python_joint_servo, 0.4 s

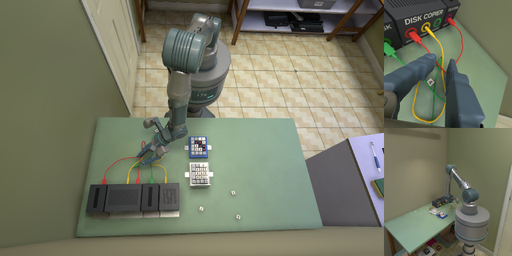R joints 30 54 122 53 -48 163, 430 -395 84, 14 -76 -64, -93 -31 17, 26. Torso joints 283. Base. Camera 762 -290 1039, -40 16 -90, 25 97 6
arm.servo_j([0.516, 0.943, 2.127, 0.921, -0.835, 2.850])
arm.gripper.move(0.026)
torso.move(0.283)
base.move(0.000, 0.000, 0.000)

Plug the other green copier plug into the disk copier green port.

arm.servo_j([0.517, 0.965, 2.111, 0.926, -0.832, 2.851])
